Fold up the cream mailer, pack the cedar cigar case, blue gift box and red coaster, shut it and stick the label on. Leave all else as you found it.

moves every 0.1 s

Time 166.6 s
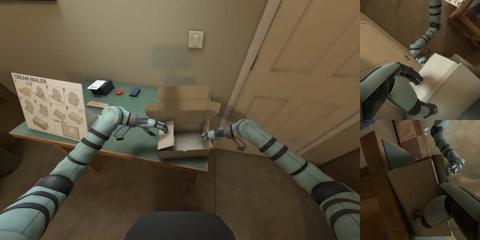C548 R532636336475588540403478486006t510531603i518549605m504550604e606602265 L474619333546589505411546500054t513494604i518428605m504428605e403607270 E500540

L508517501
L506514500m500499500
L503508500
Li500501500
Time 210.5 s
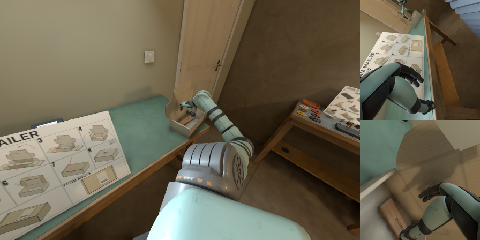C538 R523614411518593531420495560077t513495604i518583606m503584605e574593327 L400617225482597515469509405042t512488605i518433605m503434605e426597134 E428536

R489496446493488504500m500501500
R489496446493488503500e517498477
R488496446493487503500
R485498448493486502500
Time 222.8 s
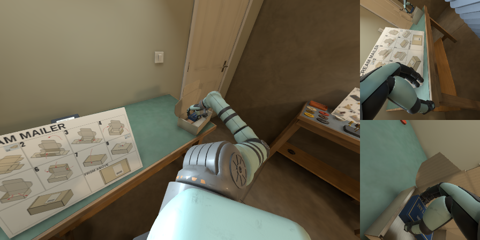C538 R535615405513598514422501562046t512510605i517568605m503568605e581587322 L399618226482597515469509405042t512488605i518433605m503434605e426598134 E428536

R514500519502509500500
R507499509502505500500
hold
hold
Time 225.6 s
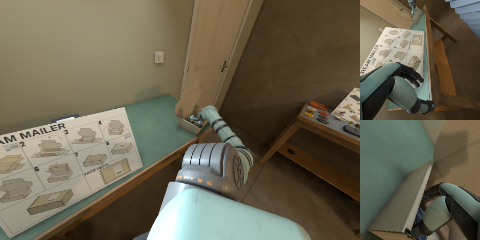C538 R539637411515598514427501569064t512501604i517575605m503578605e574598322 L399618225482597515469508405042t512488604i518433605m503434605e426597134 E428536

R501459499m500500501
R501453499m500496500
R501459499e506480508
R500468500
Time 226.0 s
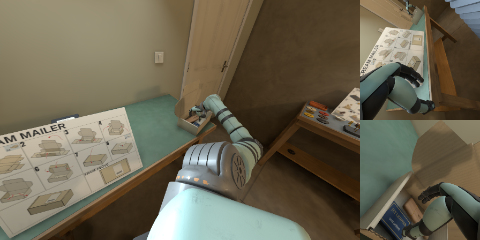C538 R539620411515598514427502568062t512502604i517576605m503577606e578589325 L399618226481597515469509405042t512488604i518433605m503434605e426598135 E428536

R500482500
R501493499
hold
hold
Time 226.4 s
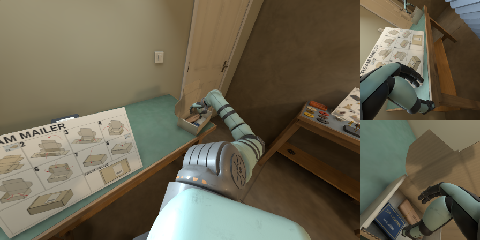C538 R539615411515598513427502568061t512502604i517576605m503577606e579586326 L399618226481597515469509405042t512488605i518433605m503434605e426597134 E428536

hold
hold
hold
R501499499
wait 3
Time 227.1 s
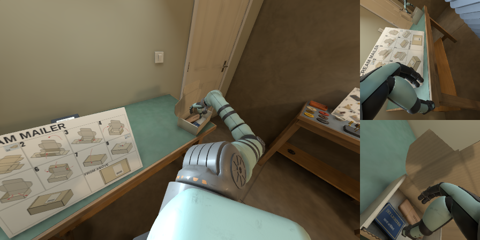C538 R539615411515598513427502568061t512502604i517576605m503577606e579586326 L399618226481597515469509405042t512488604i518433605m503434605e426597134 E428536

R495496490500498500500t500495500i501506500m500505500
R488494479499495500500t500490500i501511500m500511500
R481491466499492500500t500489499i500508500
R474490456499490500500i500506499m500507499
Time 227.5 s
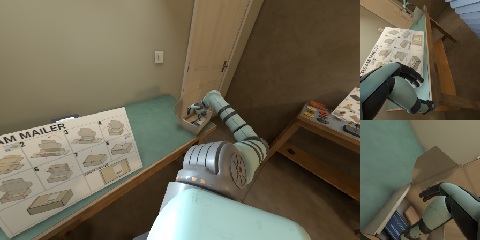C538 R534614403514598514423502563080t512493604i518586605m503586606e582586322 L399618225481597515469508405042t512488605i518433605m503434605e426597134 E428536

R468491454498489500500e509497488
R463493457498489500500e504498495
R456497466498491500500e497497507
R453500476497494500500e490496518
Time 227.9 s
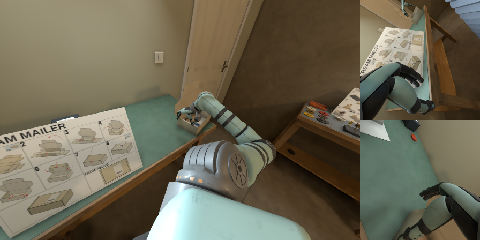C538 R517611385513598515414504551081t512491603i518588604m503588605e584584321 L399618226481597515469509405042t512488605i518433605m503434605e426598135 E428536

R460501484498495500500
R473500489499497501500
R487499494
hold
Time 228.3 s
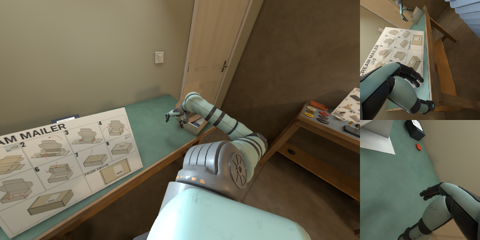C538 R504613380512598513412505547081t512491603i518588604m503589605e580584326 L399618226482597515469509405042t512488605i518433605m503434605e426598134 E428536

hold
hold
R500498499500499500500 B501500501
B506495510
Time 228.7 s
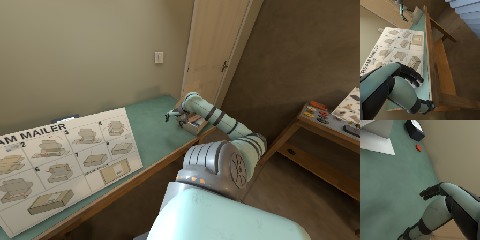C538 R504612380512598513412505546081t512491603i518588604m503589605e580584326 L399618226481597515469509405042t512488605i518433605m503434605e426598134 E428536

B516487527
R499501502 B526480543
B533476554
B536474559
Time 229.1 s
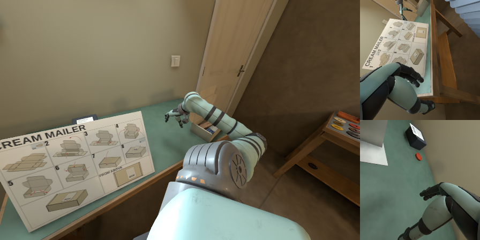C538 R503612380512598513411504546081t512490603i518588604m503589605e578584327 L399618226481597515469509405042t512488605i518433605m503434605e425598135 E428536

B535474557
B530478549
B520485534
B509493515
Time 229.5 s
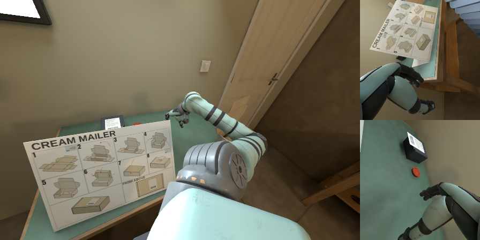C538 R505613379512598512412505546081t512491603i518588604m503589605e582583324 L400618225482597514469508405042t512488605i518433605m503434605e428597132 E428536

hold
hold
hold
hold
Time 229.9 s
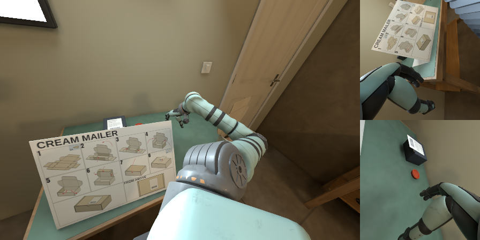C538 R504612380512598513411504546081t512490603i518588604m503589605e579584327 L399618226481597515469509405042t512488605i518433605m503434605e425598135 E428536

hold
hold
hold
hold
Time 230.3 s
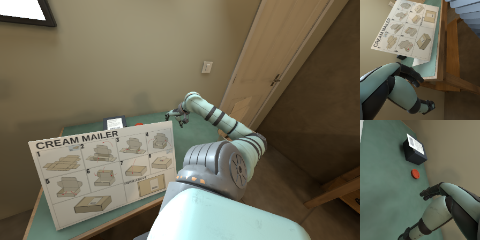C538 R504613380512598513411505546081t512490603i518588604m503589605e580584326 L399618226482597515469509405042t512488605i518433605m503434605e426598134 E428536

hold
R493501503
R484503508500499500500
R474506513501497501500
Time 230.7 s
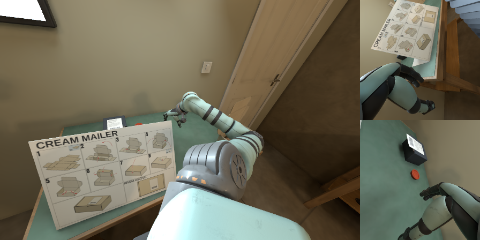C538 R500614382512598513411505546081t512490603i518588604m503589605e577584330 L399618226481597515469509405042t512488604i518433605m503434605e426598135 E428536

R465509517501497501500
R461510520501497501500
R460510520501496501500e466508524
R460510520501496502500e463509522
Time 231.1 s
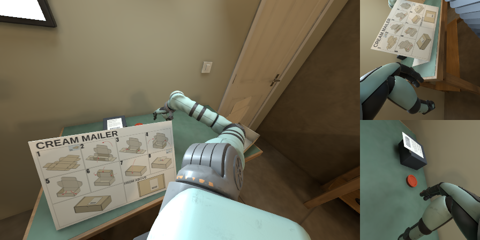C538 R484619391510598514409504541081t512490603i518588604m503589605e564586341 L399618226481597515469508405042t512488604i518433605m503434605e426598134 E428536

R460509520501497502500e463507520
R460509519501497502500e461507518
R459510519502497502500e460508515
R460510520502496502500e457509513
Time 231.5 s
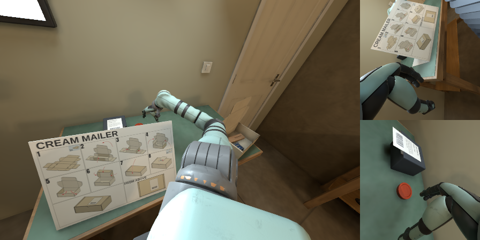C538 R466624400508599515407502537081t512490603i518588604m503589605e546588349 L399618226481597515469508405042t512488605i518433605m503434605e426598134 E428536

R462508518e457509510
R471506513501498501500
R481503509501498501500
R490501504
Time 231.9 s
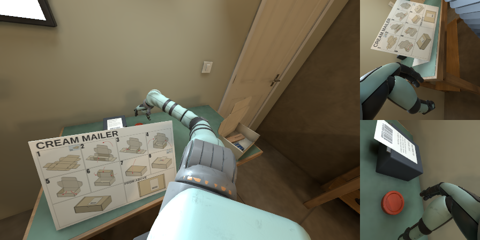C538 R453628407506599516406501533081t512490603i518588604m503589605e532591352 L400618225481597515469508405042t512488604i518433605m503434605e427598134 E428536

hold
hold
hold
R498504493t500507501i500496501m500496500
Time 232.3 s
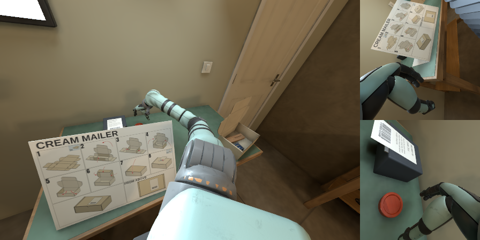C538 R452628407506599516406500533081t512490603i518588604m503589605e531591352 L400618225481597515469509405042t512488605i518433605m503434605e426598134 E428536

R494511488501500501500t500509501i500494501m500494500
R493516486i500494501m500494501
R493520486t500506500i500495500m500494500
R496520491500499500500t500505500i500496500m500495500
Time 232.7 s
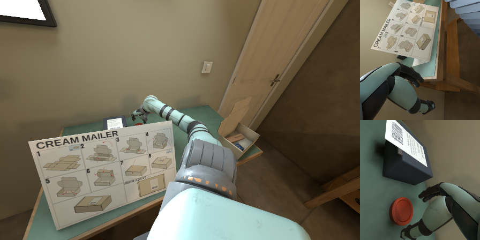C538 R449636402505598517406499533069t512500604i518581606m503582605e531596350 L400618225481597515469509405042t512488605i518433605m503434605e426598134 E428536

R499519497t500506500i500497500m500495500
R500513499t500506500i500497500m500495500
R501507499t500506500i500497500m500495500
Rt500505500i500497500m500495500
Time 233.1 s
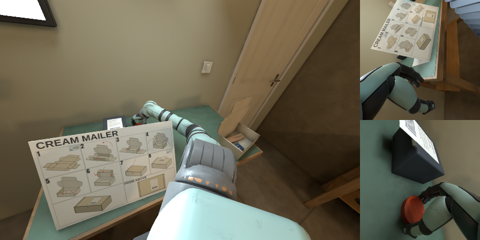C538 R448643401505598517405500532057t512506604i518577606m503575605e530599348 L400618225481597515469509405042t512488605i518433605m503434605e426598134 E428536

Rt500505500i500497500m500495500
Rt500499500i500497500m500498500
Rt500506500i500498500
Rt501517498i500492500m500495499
Rt502528496i500485500m500492499
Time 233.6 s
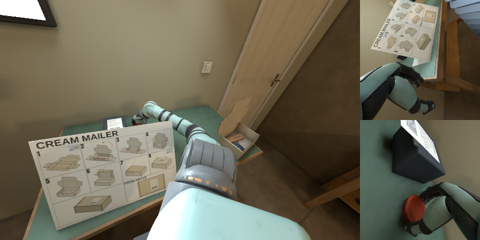C538 R448643401505598517405500532052t513510604i518575606m503573605e530599348 L400618225481597515469509405042t512488605i518433605m503434605e426598134 E428536

Rt502527494i499483499m500491498
Rt502528494i499481498m500488498
hold
hold
